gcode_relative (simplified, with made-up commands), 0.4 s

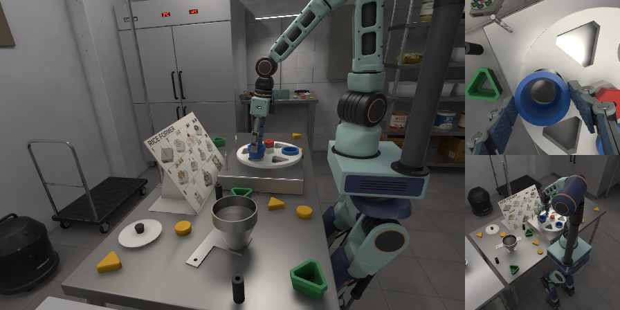R 369 -38 180, 14 -1 -99, -12 -99 0, 71. Base. Camera 257 839 502, 22 -90 -38, -98 -21 -6

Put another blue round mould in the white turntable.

G91 G1 X1.6 Y-2.6 Z-1.9 A0.0 B0.0 C0.0 S60.8
